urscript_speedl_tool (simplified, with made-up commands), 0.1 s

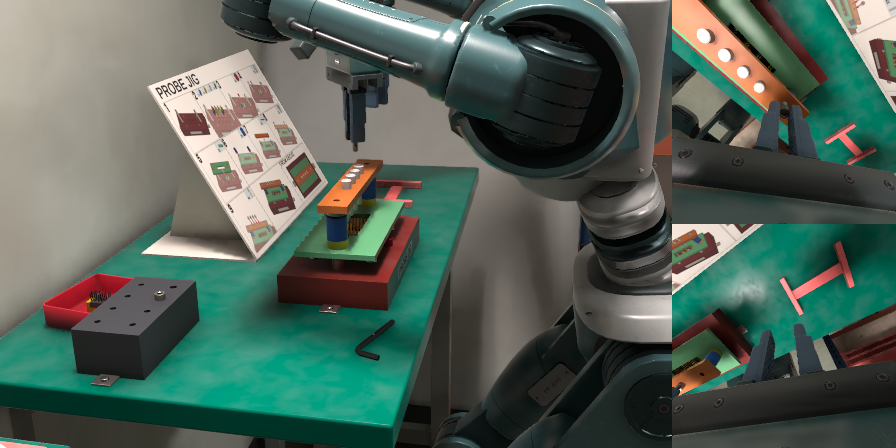R 62 257 1409, 0 100 -1, 52 0 86, 24. L 20 268 1198, 0 100 0, -33 0 94, 12. Base. Camera 456, -1 32 95, 100 3 0

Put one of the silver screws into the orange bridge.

right: speedl(in_tool([0.000, 0.000, 0.000, 0.00, 0.00, 0.00]), a=5)
right: rq_move(200)
left: speedl(in_tool([-0.043, 0.022, 0.056, 0.00, 0.00, 0.00]), a=5)
left: rq_move(255)
set_base([0.000, 0.000, 0.00])
